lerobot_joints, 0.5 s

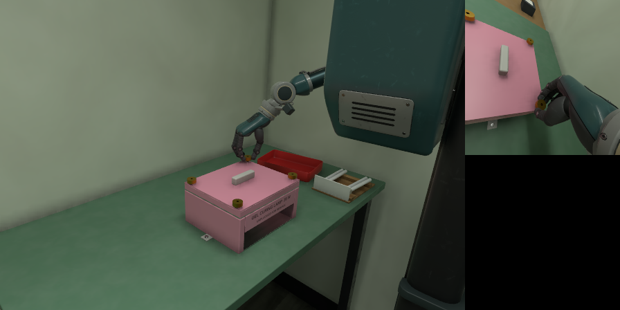R joints 74 68 -101 110 84 -32 -14, 472 -184 943, 0 0 -100, 59 81 0, 17, tips 16 31 124, 21 63 125, 3 63 126, -12 58 121, -27 60 109. Torso joints 808. Camera -114 592 1322, 60 -71 -36, -76 -65 3
{"j1.pos": 73.6, "j2.pos": 67.6, "j3.pos": -100.5, "j4.pos": 109.7, "j5.pos": 83.6, "j6.pos": -31.9, "j7.pos": -14.4, "grip.pos": 18, "thumb_x.pos": 15.7, "thumb_y.pos": 31.0, "thumb_z.pos": 123.8, "index_x.pos": 20.6, "index_y.pos": 63.4, "index_z.pos": 125.4, "middle_x.pos": 3.5, "middle_y.pos": 63.3, "middle_z.pos": 125.6, "ring_x.pos": -12.3, "ring_y.pos": 57.6, "ring_z.pos": 121.5, "little_x.pos": -27.5, "little_y.pos": 59.6, "little_z.pos": 109.3, "t1.pos": 807.7}

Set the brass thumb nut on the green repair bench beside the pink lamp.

{"j1.pos": 73.9, "j2.pos": 67.8, "j3.pos": -100.3, "j4.pos": 110.1, "j5.pos": 83.7, "j6.pos": -32.4, "j7.pos": -14.1, "grip.pos": 3, "thumb_x.pos": 15.6, "thumb_y.pos": 41.7, "thumb_z.pos": 121.0, "index_x.pos": 20.7, "index_y.pos": 56.5, "index_z.pos": 123.5, "middle_x.pos": 4.3, "middle_y.pos": 57.4, "middle_z.pos": 123.6, "ring_x.pos": -12.3, "ring_y.pos": 57.1, "ring_z.pos": 121.5, "little_x.pos": -27.5, "little_y.pos": 59.1, "little_z.pos": 109.4, "t1.pos": 807.7}
